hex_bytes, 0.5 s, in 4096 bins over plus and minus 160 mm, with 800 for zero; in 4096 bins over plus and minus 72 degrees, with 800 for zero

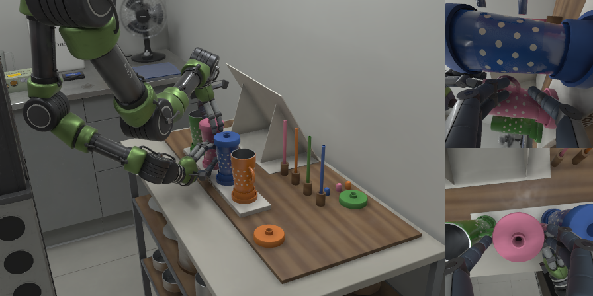R -62 617 1489, 16 99 5, 39 -1 -92, 89, tips 0 -54 145, 12 53 147, -12 53 147. L -54 701 1430, 72 -14 68, 10 99 10, 30, tips 0 24 146, 12 -23 147, -12 -23 147. Base. Camera 1698, -2 43 90, 100 4 0

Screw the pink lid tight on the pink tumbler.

8068128069077FC24F5AF80084C8018007CC8018007C7801800800800800800800C3E800800800800800800800800800800800800
